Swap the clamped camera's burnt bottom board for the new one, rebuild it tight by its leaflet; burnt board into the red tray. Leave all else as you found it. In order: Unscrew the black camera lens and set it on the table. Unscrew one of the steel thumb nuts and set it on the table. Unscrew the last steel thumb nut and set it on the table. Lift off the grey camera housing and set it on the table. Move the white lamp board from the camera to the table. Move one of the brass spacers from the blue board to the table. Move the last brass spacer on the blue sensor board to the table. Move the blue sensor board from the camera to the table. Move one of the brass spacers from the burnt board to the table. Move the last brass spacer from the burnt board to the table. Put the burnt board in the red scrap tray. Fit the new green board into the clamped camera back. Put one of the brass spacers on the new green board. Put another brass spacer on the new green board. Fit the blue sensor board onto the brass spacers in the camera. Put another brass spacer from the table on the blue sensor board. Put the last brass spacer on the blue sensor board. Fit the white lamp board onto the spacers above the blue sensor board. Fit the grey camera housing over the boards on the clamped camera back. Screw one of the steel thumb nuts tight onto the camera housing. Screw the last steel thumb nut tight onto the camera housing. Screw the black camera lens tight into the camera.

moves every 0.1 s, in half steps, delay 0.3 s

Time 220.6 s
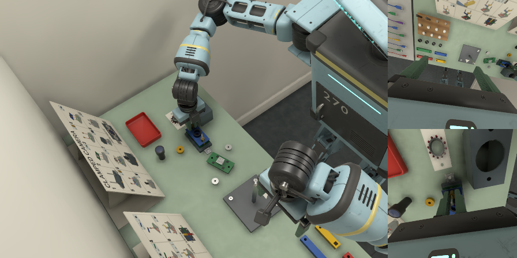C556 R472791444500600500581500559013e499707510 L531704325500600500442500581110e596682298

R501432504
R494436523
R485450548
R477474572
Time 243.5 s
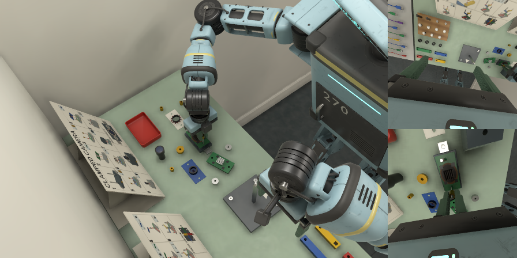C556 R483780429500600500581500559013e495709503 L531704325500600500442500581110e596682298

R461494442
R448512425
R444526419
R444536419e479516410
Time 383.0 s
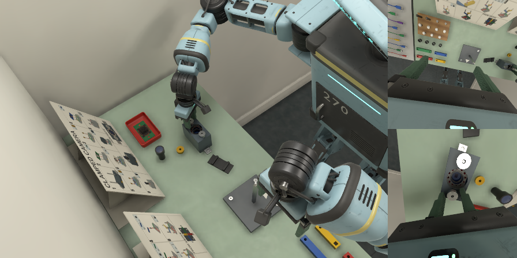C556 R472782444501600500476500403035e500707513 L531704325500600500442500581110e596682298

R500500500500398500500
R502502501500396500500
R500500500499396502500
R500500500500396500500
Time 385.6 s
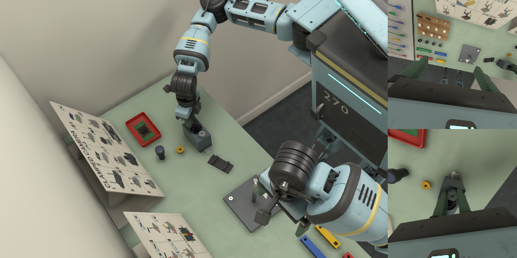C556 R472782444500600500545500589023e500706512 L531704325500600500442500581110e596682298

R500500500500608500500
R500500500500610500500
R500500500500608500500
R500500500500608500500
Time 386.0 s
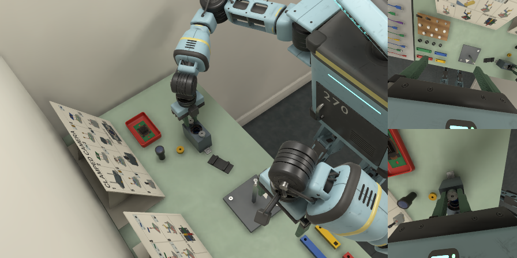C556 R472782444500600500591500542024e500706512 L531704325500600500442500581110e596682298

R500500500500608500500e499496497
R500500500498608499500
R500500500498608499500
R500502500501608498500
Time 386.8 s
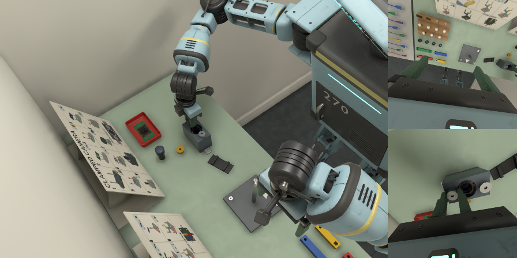C556 R472782444500600500537500407024e500707512 L531704325500600500442500581110e596682298

R500500500498610499500
R500500500498602499500
R500500500500578500500
R500500500500550500500
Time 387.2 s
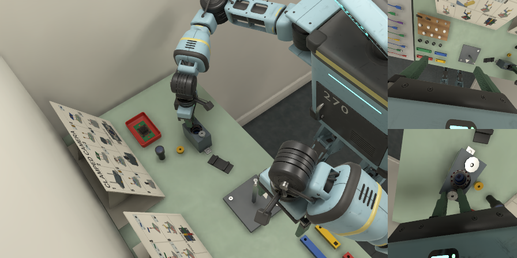C556 R472782444501600500459500409024e501707513 L531704325500600500442500581110e596682298

R500500500500528500500
hold
hold
R500500500500502500512
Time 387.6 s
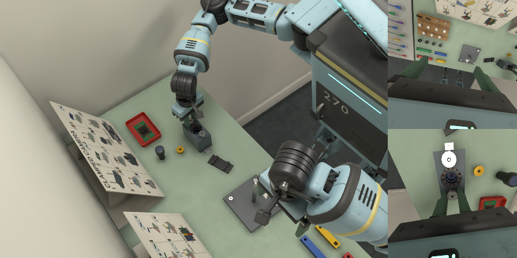C556 R472782444501600500426500432024e501707513 L531704325500600500442500581110e596682298

hold
hold
hold
hold
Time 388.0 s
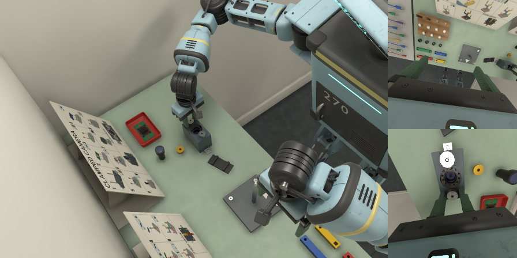C556 R472782444501600500426500433035e501707513 L531704325500600500442500581110e596682298

hold
R500484500
R500464500500494500510
R498444499500462500500e501478504
R497430497500430500500
R493424491500412500500
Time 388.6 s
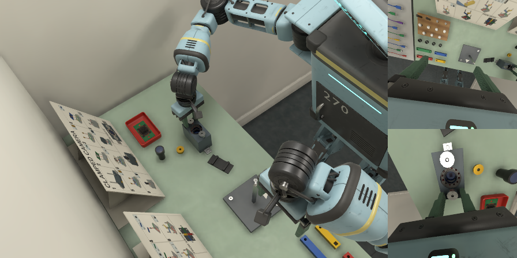C556 R472779444500600500427500432042e501707513 L531704325500600500442500581110e596682298

R488424487500406500500
R479426482500404500500
R471430475502404501500
R459444465502406501500e474482455
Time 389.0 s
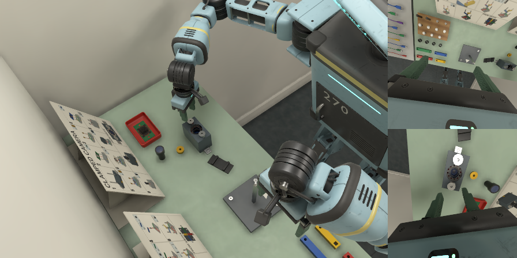C556 R471764442500600500471500404045e500702513 L532704325500600500442500581110e596682298

R449458457500406500500e471484445
R445482451500404500500e469492438
R443508450500404500500e470502434
R444530453500404500500e475510438
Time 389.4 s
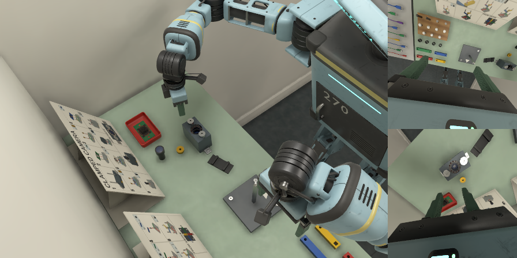C556 R463750436500600500542500409045e495699504 L532704325500600500442500581110e596681298

R451548457499404502500e480516442
R461564467499404502500e486522450
R467568474499406502500e491524461
R475576481499406502500e495528466
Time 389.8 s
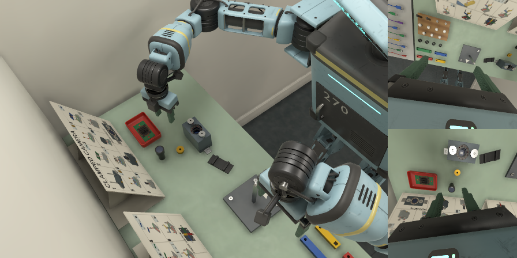C556 R450755424501600500595499470045e489701490 L531704325500600500442500581110e596682298

R482582485499404502500e497532473
R487574489499410504500e498528480
R496576494499418502500e500530483
R497552497499438502500
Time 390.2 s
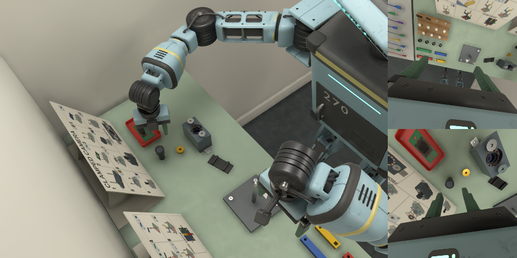C556 R444769420501600500595499532045e488706482 L531704325500600500442500581110e596681298

R500532500500460500500
R501518503500480500500
hold
R498500499
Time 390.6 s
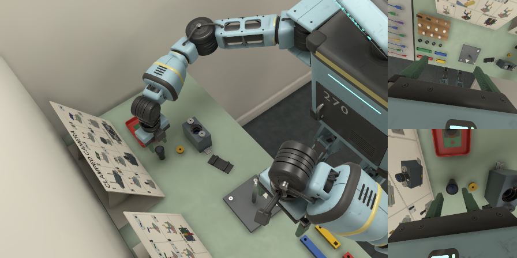C556 R443783419501600500562499578045e488711479 L531704325500600500442500581110e596682298

hold
hold
hold
hold
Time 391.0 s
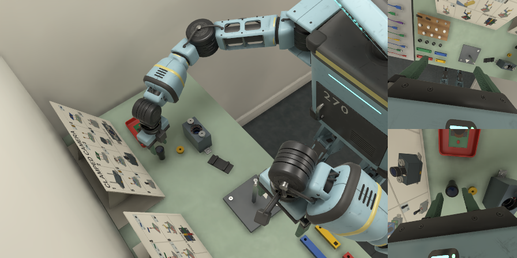C556 R443784419500600500560500580045e488712479 L531704325500600500442500581110e596682298

R500514500
R500530500
R501538498
R501532498
R500520500
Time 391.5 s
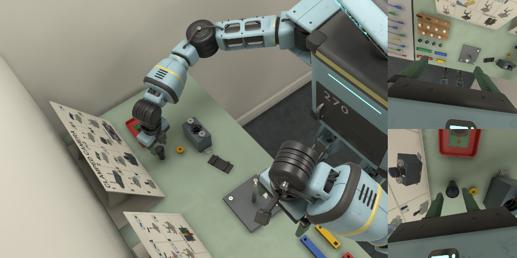C556 R443787419500600500561500580045e488713478 L532704325500600500442500581110e596682298

hold
hold
R500498500500500500475
hold
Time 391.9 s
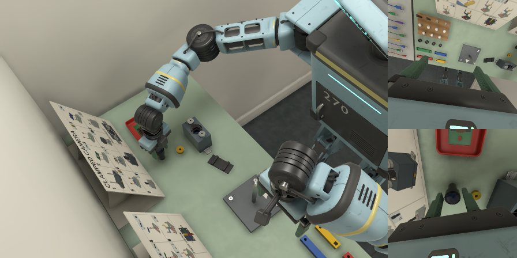C556 R443792418500600500560500580045e488715477 L531704325500600500442500581110e596682298

hold
hold
hold
hold
R500486500
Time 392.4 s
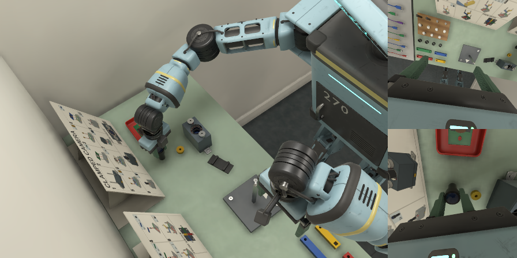C556 R443791418500600500560500580033e488715477 L531704325500600500442500581110e596682298

R502468501500494500500
R511440506500460500500
R523420512500426500500
R543416522500408500500e506456555
R561422532500400500500e512458568
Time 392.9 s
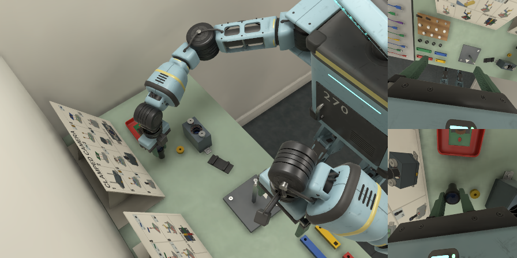C556 R444784419500600500549500587033e488712480 L531704325500600500442500581110e596682298

R575434539500398500500e520470575
R584448544501398498500e525478574
R590464546501398498500e530484572
R588484546501404498500e532492566
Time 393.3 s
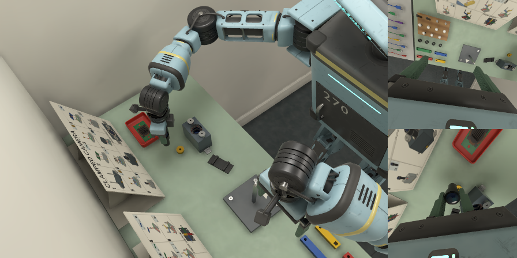C556 R454769424499600500488500599033e491704494 L531704325500600500442500581110e596682298

R570508535501418498500
R546534525503436499500
R521538512501464498500
R508536503
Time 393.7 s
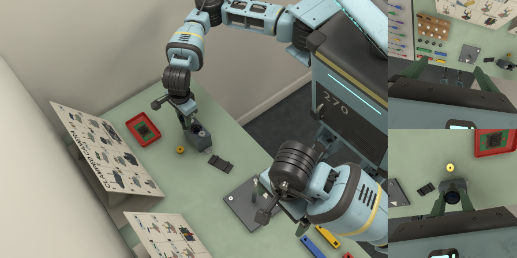C556 R473762434500600499424500565033e497702508 L532704325500600500442500581110e596682298

R502528501
R500522500
R500512500
hold
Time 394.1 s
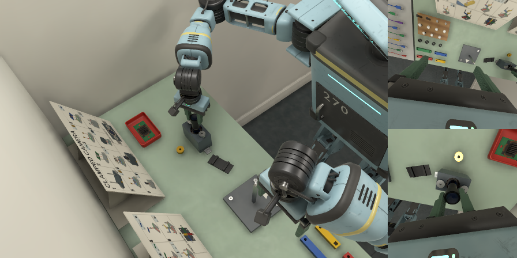C556 R477770436501600500411501546033e498704510 L531704325500600500442500581110e596682298

hold
hold
hold
hold
hold
